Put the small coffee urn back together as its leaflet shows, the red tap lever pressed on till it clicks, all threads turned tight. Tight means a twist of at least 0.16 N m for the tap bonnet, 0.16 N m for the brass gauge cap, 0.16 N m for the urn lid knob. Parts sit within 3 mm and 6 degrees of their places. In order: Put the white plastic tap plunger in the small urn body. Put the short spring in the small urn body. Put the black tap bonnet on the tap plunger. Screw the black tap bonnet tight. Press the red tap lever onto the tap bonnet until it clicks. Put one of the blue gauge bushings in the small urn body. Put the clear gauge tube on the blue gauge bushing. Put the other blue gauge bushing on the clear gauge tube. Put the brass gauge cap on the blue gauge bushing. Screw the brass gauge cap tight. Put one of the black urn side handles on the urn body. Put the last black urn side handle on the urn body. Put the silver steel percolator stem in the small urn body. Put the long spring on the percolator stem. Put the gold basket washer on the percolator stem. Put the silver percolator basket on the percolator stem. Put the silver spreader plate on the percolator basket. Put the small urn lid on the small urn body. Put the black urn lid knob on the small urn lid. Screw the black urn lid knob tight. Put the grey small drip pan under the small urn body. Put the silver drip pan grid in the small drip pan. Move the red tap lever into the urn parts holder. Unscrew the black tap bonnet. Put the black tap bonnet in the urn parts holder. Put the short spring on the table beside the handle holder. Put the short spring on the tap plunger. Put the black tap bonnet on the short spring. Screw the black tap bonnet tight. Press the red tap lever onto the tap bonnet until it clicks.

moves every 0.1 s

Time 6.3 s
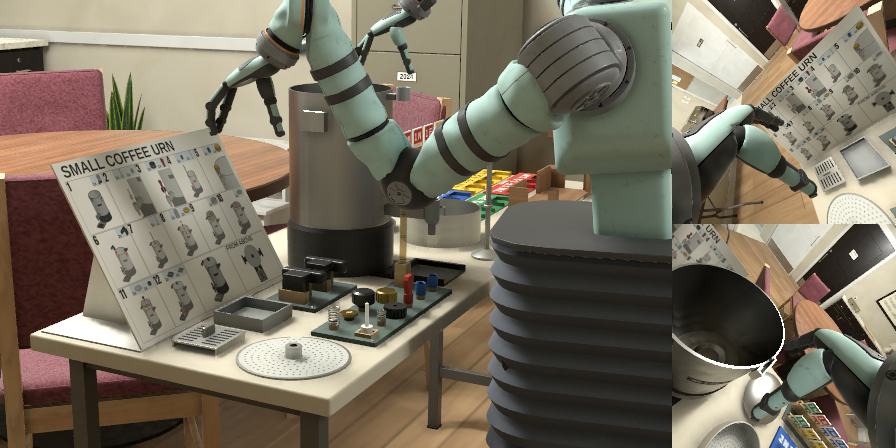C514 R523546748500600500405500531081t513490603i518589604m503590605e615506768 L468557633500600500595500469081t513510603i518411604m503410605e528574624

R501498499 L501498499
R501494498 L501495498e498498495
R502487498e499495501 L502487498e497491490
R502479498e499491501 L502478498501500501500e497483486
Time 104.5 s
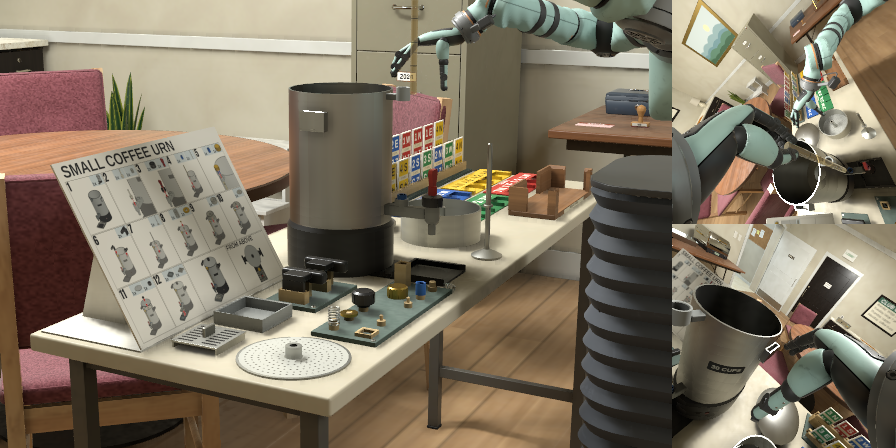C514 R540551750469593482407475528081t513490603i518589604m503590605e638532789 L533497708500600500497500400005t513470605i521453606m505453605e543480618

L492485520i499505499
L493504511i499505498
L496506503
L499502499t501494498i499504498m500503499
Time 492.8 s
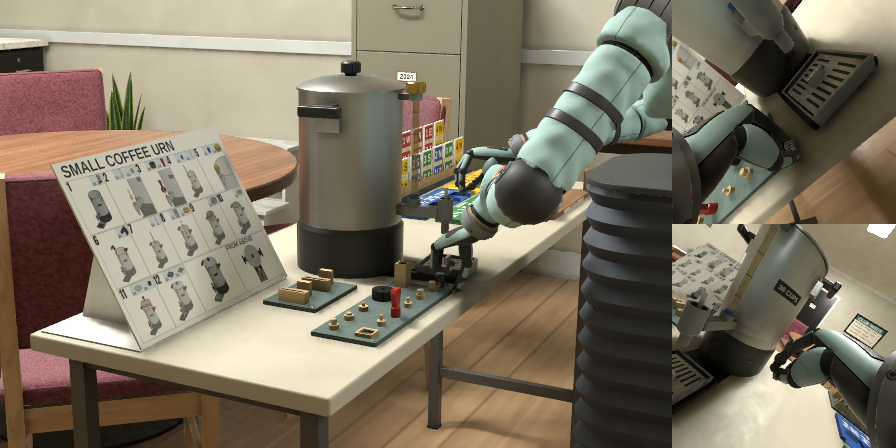C514 R561603741448584486416452526000t511537604i521540602m502541603e668568777 L550632684500600500588500453005t513473604i513447605m505464562e566573599

Lt500497499i500503499m500500498
Lm500500497
Lt500495499i500505499
Lm500500497
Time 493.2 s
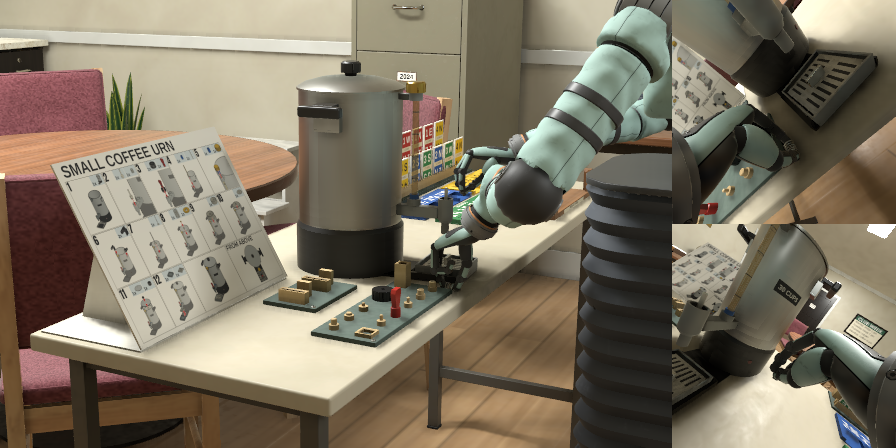C514 R561603741448584486416452526000t511537604i521540602m502541603e668568777 L550632684500600500588500453004t513472604i513448605m505463560e566573599

hold
Lm500500498
Lt501495499i501504499m500500498
L501497500
L501491500
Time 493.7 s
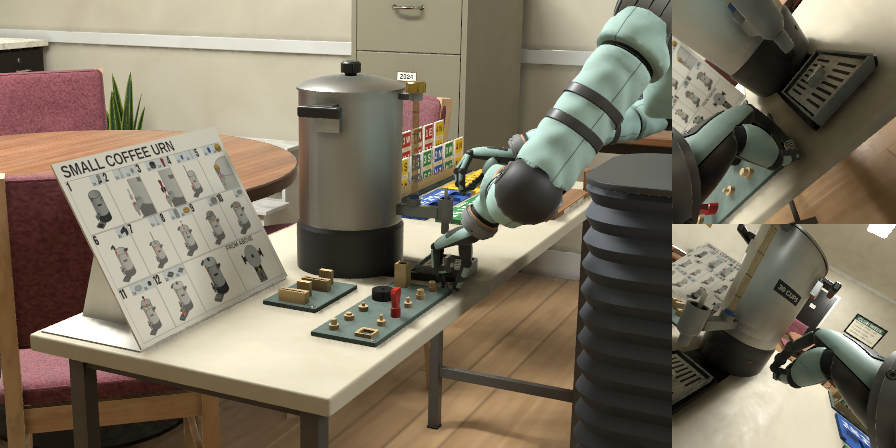C514 R561603741448584486416452526000t511537604i521540602m502541603e668568777 L550632684500600500588500453003t513471604i513448605m505463557e566573599

L499483499e494495498
Rm501500500 L493474494500497500500e492492494
L485468489500494500500e492490491
L476468484500492500500e491487488
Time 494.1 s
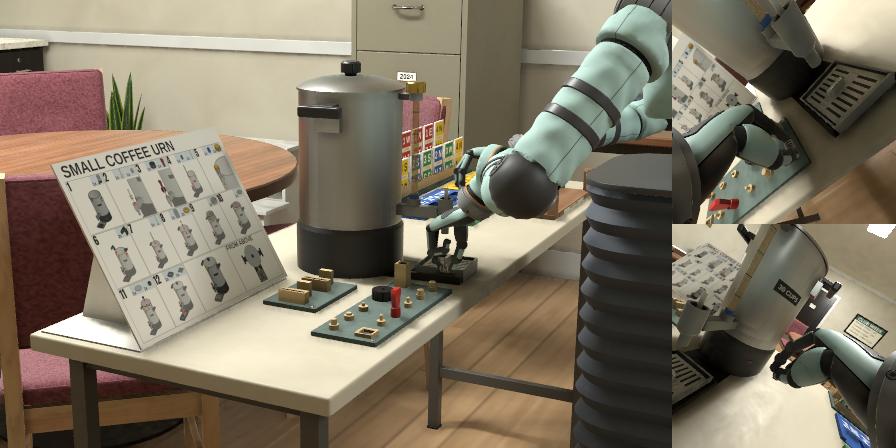C514 R561603741448584486416452526000t511537604i521540602m502541603e668568777 L546622682500600500590500457003t513471605i513448605m505463556e563570597

Rm500499500 L468471479500490500500e490484486
L462480476500490500500e490483485
L458489475500490500500e491483486
L457494474500490501500e492484488
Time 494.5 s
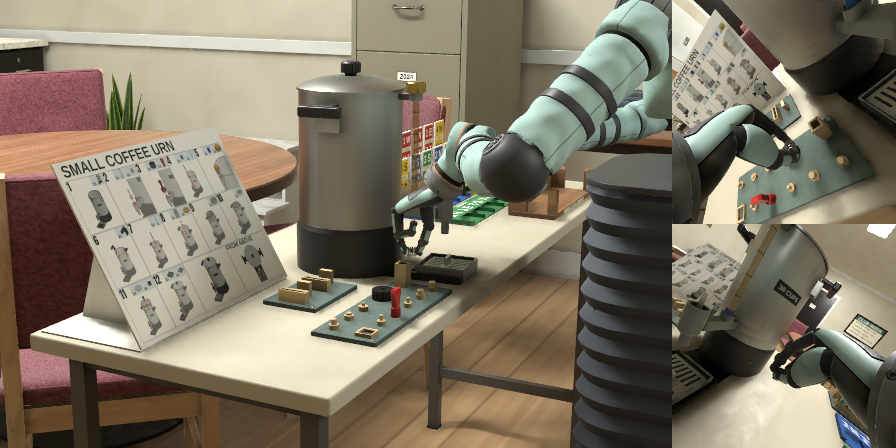C514 R561603741448584486416452526000t511537604i521540602m502541603e668568777 L530613672501600501596499471003t513471605i513448605m505463556e559563590

L457497474500490501500
L458501474500491500500
L458504474499491500500
L459508474499491501500
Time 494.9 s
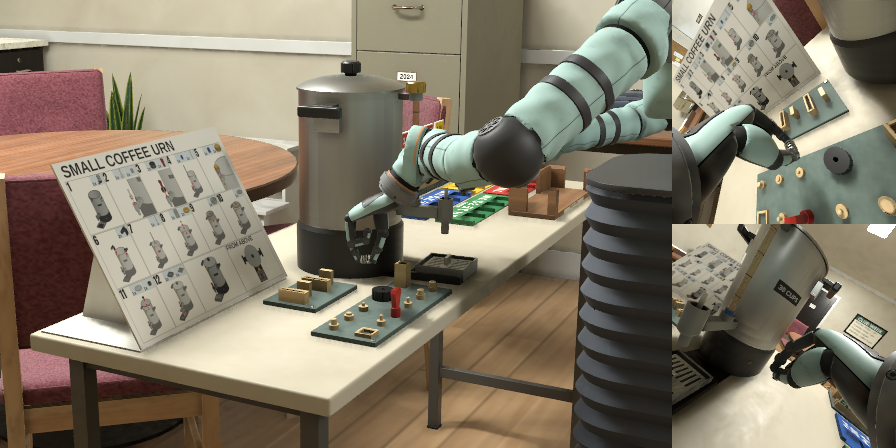C514 R561603741448584486416452526000t511537604i521540602m502541603e668568777 L510614660501600500599499485003t513471605i513448605m505463556e556557586

L460512473500491501500
L462516473500491501500e496497503
L465519474500492501500e496499506
L473520480500494501500e497503509
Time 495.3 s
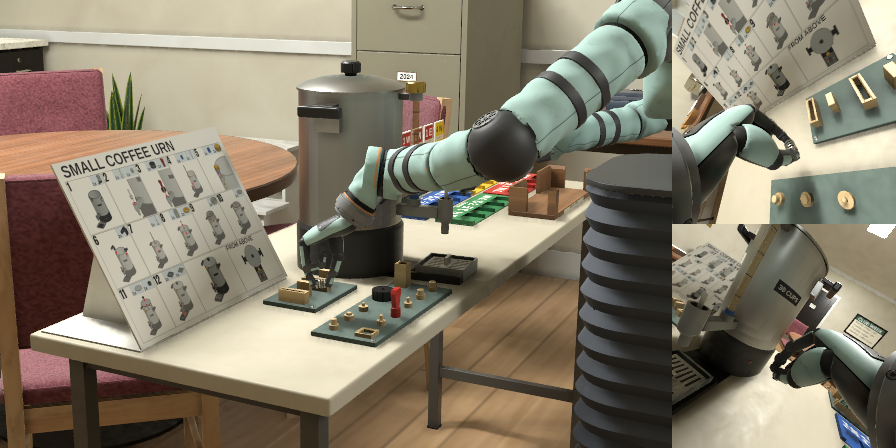C514 R561603741448584486416452526000t511537604i521540602m502541603e668568777 L492621649501600500600499499003t513471605i513448605m505463556e554556588

L482520486500496501500
L491518492500498501500
L499515498500499501500
L502511500
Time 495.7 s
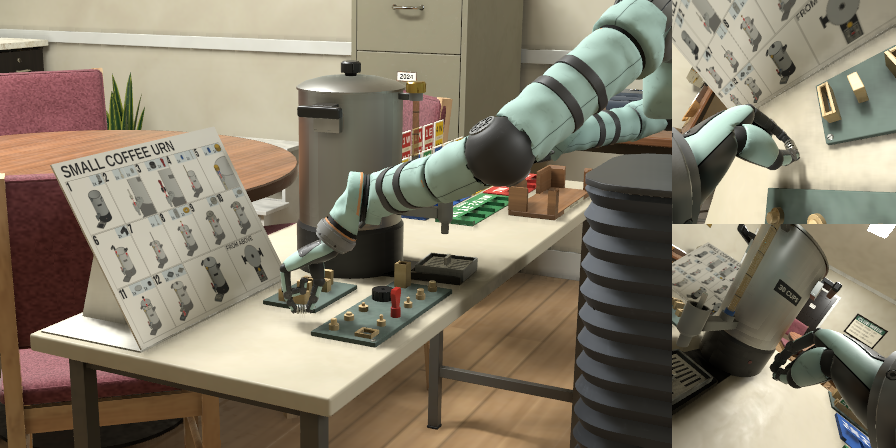C514 R561603741448584486416452526000t511537604i521540602m502541603e668568777 L487630645500600501600500503003t513471605i513448605m505463556e555558591

L502507501
L501503500
hold
hold
Lt500497499i500503499
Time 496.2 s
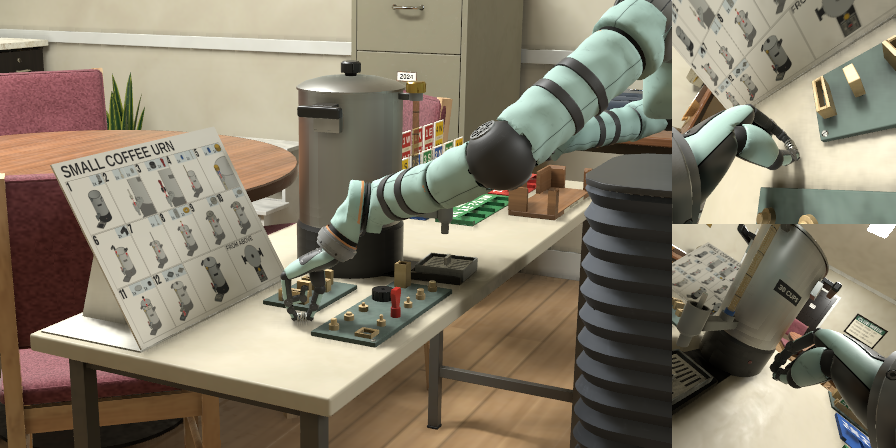C514 R561603741448584486416452526000t511537604i521540602m502541603e668568777 L487632645500600501600500503003t513471605i513448605m505463556e555559592

Lt500499500i500501500
Rm500500499 Lt500501500i500499500
Lt500501500i500499500
Lt500502500i500498500
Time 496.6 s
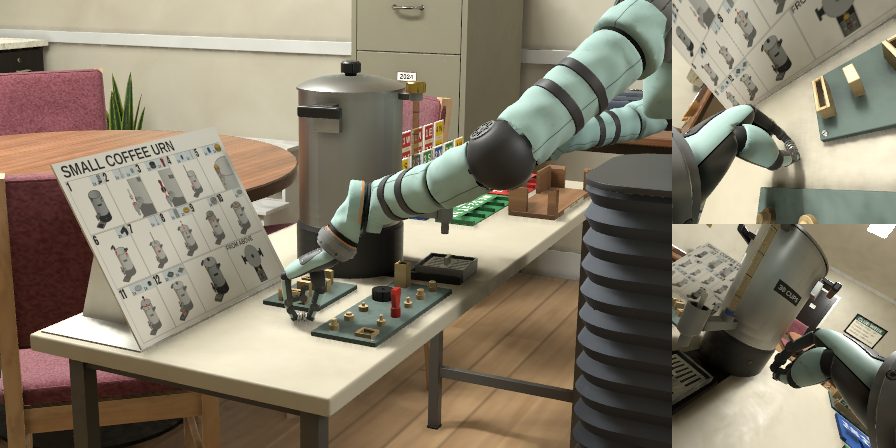C514 R561603741448584486416452526000t511537604i521540602m502541603e668568777 L487632645500600500600500503005t513472605i513447605m505463556e555559592

Lt500503500i500497500
Lt500507500i500494500m500500501
Li500496500m500500502
hold
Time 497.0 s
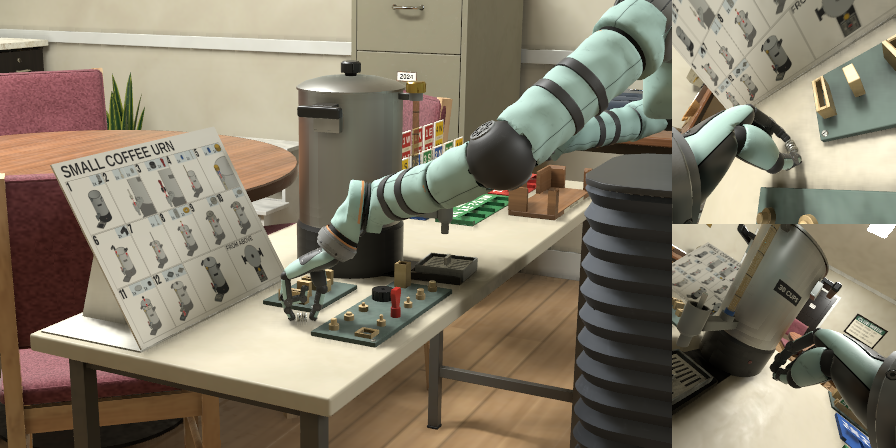C514 R561603741448584486416452526000t511537604i521540602m502541602e668568777 L487632645500600500600500503012t513478605i513442605m505463557e555559592

Lm500500505
L501497500
L501492500i499500500m500500502
L501487500m500500501
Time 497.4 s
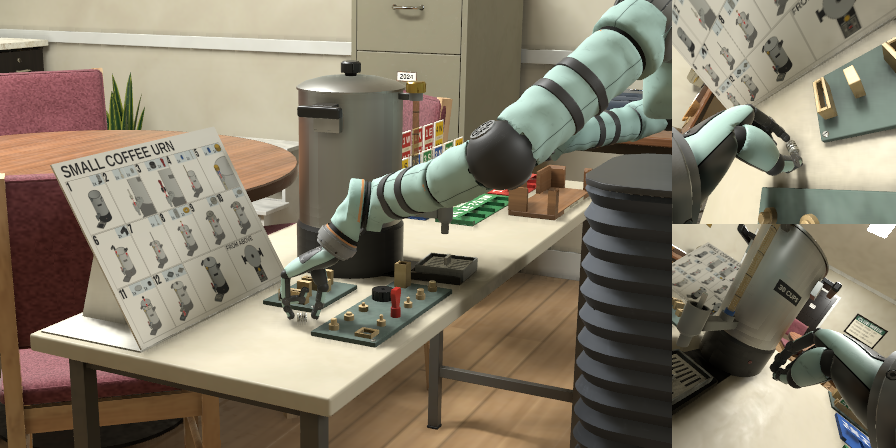C514 R561603741448584486416452526000t511537604i521540602m502541602e668568777 L487631645500600500600500503014t513479605i513442605m505464561e555559592

L501485500m500500501
L501486500
L501491500
hold
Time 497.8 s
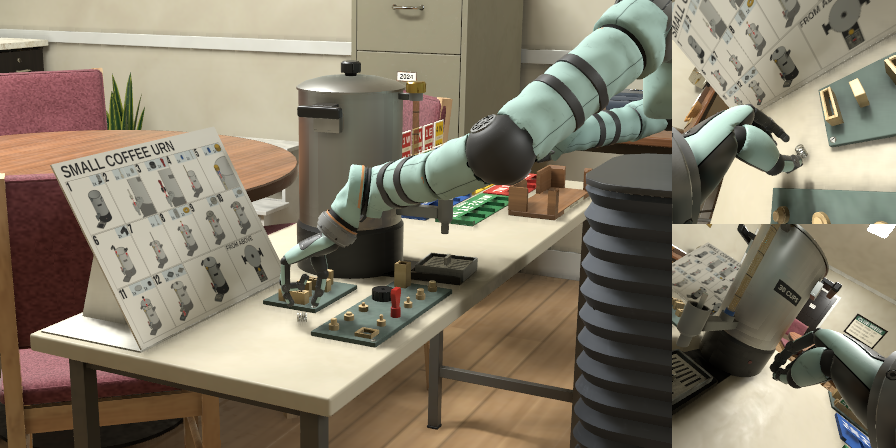C514 R561603741448584486416452526000t511537604i521540602m502541602e668568777 L487626645500600500600500503014t513479605i512442605m505464562e554557590

hold
L502498500497508503500t500499500i500501500
L504498501493516506500
L506498501491521509500
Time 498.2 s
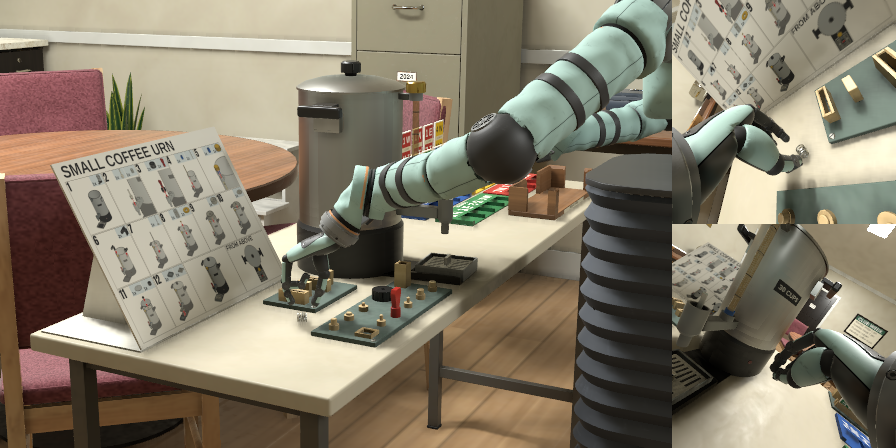C514 R561603741448584486416452526000t511537604i521540602m502541602e668568777 L487626645495600496599504491014t513479605i512442605m505464562e555556588

L506498500489525510500
L506498501489526510500e499490491
L506498501489526510500e499490491
L506498501489526510500e500491491
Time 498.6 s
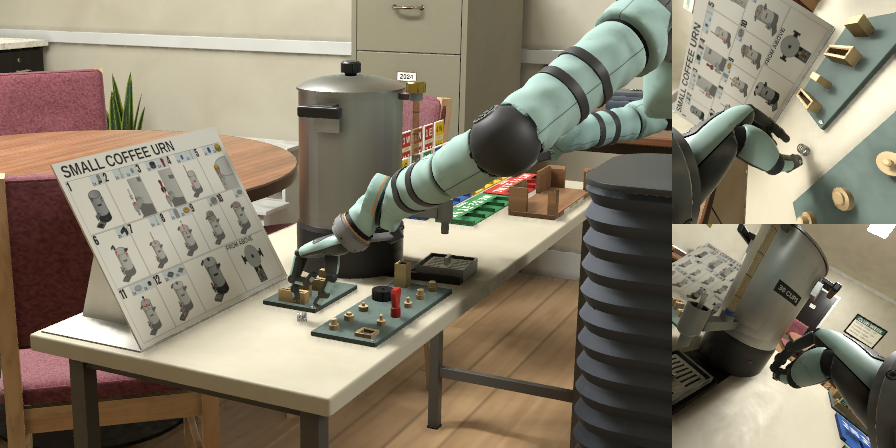C514 R561602741448584486416452526000t511537604i521540602m502541602e668568777 L489626645475596484586514452013t513479605i513442605m505464562e555553584

L507498500489526511500e500492491
Rt499499501 L507498500489526511500
L506499500489526510500
L506498499489526510500
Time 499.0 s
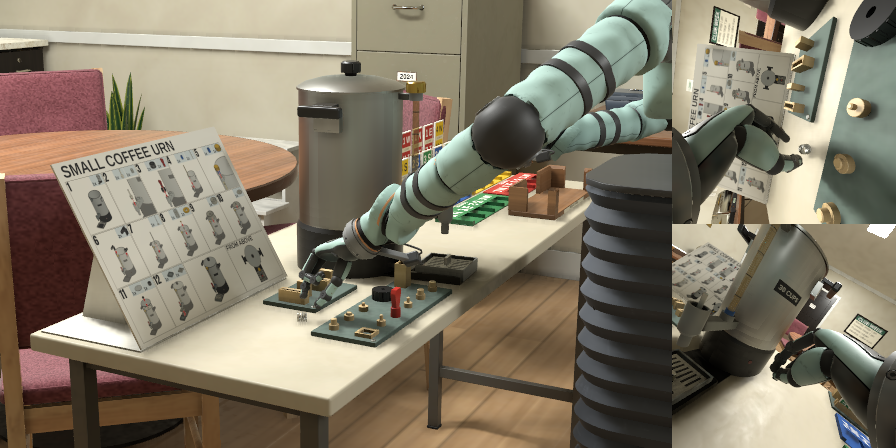C514 R561603741448584486416452526000t511537604i521540602m502541603e668568777 L491625645453587483557515420013t513479605i513442605m505464562e555549580

L506498499489527510500
L506499499489526510500
L506499499490525510500
L504498499491522508500
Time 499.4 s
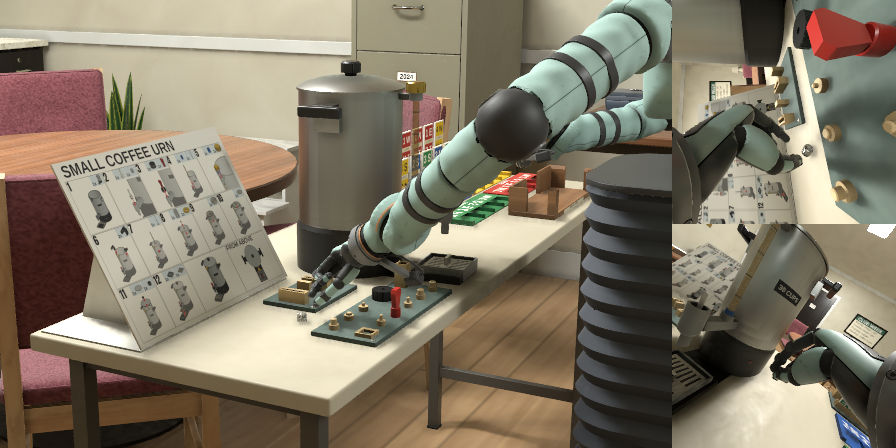C514 R561603741448584486416452526000t511537604i521540602m502541603e668568777 L493625645435575492519506402013t513479605i513442605m505464562e556547577

L504499499493516506500
Rm501499500 L503499499497509503500
hold
L500498500500500500500
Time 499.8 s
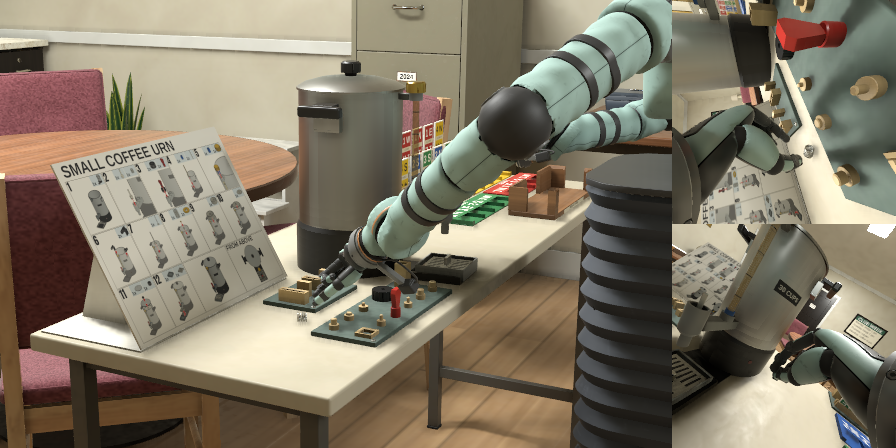C514 R561603741448584486416452526000t511537604i521540602m503542603e668568777 L493625645430571498503500400013t513479605i513442605m505464562e556546576

hold
L500499500
Rm500499499 L493505500500500501500
L487512501
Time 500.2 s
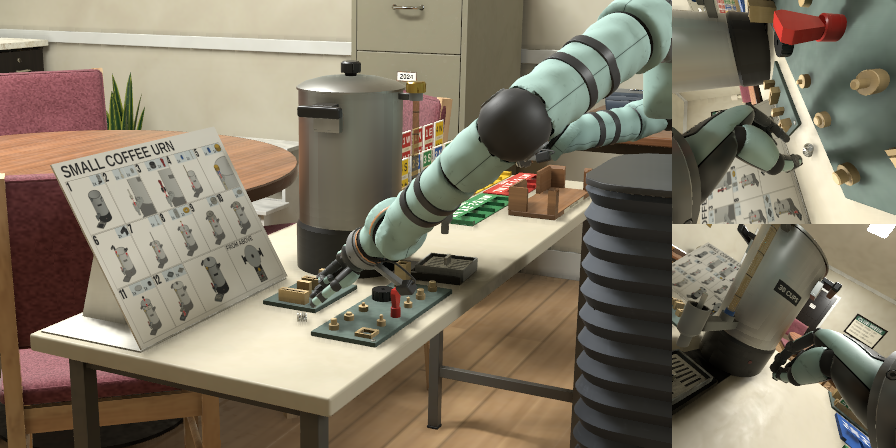C514 R561602741448584486416452526000t511537605i521540602m503541603e668568777 L492626645429571498503500400013t513479605i513442605m505464562e556548577

L490516501
L495515500
L499508499
L501502499
